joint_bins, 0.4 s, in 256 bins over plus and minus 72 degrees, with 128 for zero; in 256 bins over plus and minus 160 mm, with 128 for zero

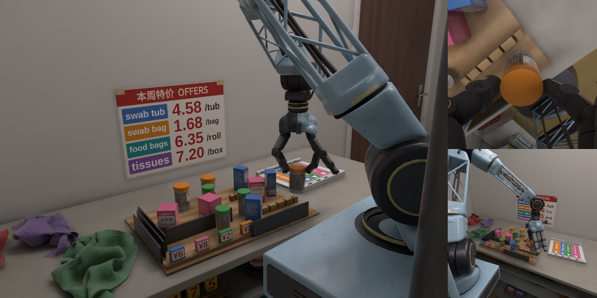R joints -34 36 -76 130 46 51 66, 476 -217 153, -1 -1 -100, -74 -67 1, 46, tips 0 -37 176, 30 101 174, 0 33 178, -30 108 170. Torso joints 498. Camera -156 552 499, 76 -58 -28, -61 -79 -4

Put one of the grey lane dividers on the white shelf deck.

137 133 139 130 138 121 120 53 128 128 128 128 128 128 128 128 128 128 128 128 128
